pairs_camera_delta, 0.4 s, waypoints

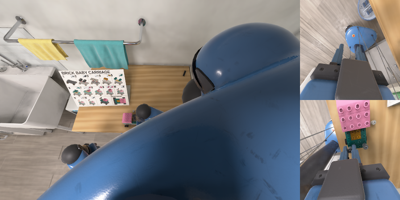R -69 146 724, -17 40 90, 3 -91 41, 14. L -329 320 662, 0 41 91, 78 -57 26, 40. Base. Head -38 66. Camera 825, 0 -41 -91

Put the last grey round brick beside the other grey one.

R: position x=+0 y=+0 z=+3 rotation rx=+0.0 ry=+0.0 rz=-0.6 grip=-14 | L: position x=+0 y=+0 z=+1 | base forward=+0 left=+0 turn_left=+0.0
